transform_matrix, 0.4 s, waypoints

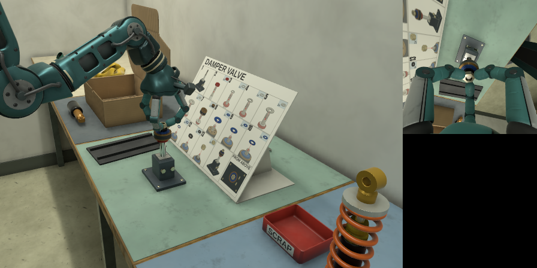R 450 67 152, 0 -1 -100, -99 16 0, 20, tips 0 -19 136, 15 9 135, -16 9 135. Base. Camera 129 -654 501, 47 77 -42, 86 -51 3
matrix: -0.162 -0.987 -0.005 0.450 -0.987 0.162 -0.009 0.067 0.010 0.003 -1.000 0.152; gripper: 0.020; thumb: 0.000 -0.019 0.136; index: 0.015 0.009 0.135; middle: -0.016 0.009 0.135
base: 0.000 0.000 0.000

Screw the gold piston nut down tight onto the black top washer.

matrix: -0.778 -0.628 -0.003 0.450 -0.628 0.778 0.001 0.067 0.002 0.003 -1.000 0.152; gripper: 0.000; thumb: 0.000 -0.010 0.131; index: 0.005 0.003 0.129; middle: -0.006 0.004 0.129
